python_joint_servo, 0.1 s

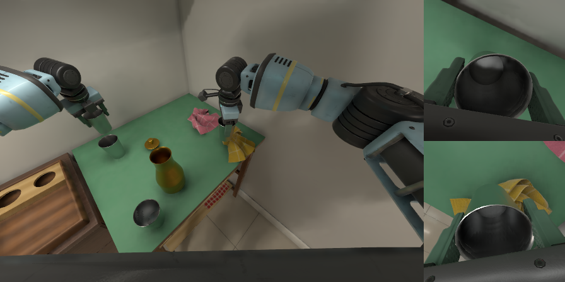R joints 117 15 -90 73 87 -87 -37, 595 -61 129, 7 1 -100, 99 9 7, 66. L joints 107 47 -73 62 67 -86 70, 657 467 127, 21 17 -96, 82 -56 8, 69. Torso joints 404. Base. Camera 192 -1 506, 66 -1 -75, -2 -100 0
right.servo_j([2.044, 0.260, -1.577, 1.277, 1.519, -1.523, -0.644])
right.gripper.move(0.066)
left.servo_j([1.874, 0.822, -1.282, 1.088, 1.176, -1.500, 1.222])
left.gripper.move(0.069)
torso.move(0.404)
base.move(0.000, 0.000, 0.000)

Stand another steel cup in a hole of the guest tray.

right.servo_j([2.106, 0.272, -1.536, 1.227, 1.548, -1.609, -0.464])
right.gripper.move(0.058)
left.servo_j([1.891, 0.819, -1.264, 1.171, 1.198, -1.528, 1.123])
left.gripper.move(0.058)
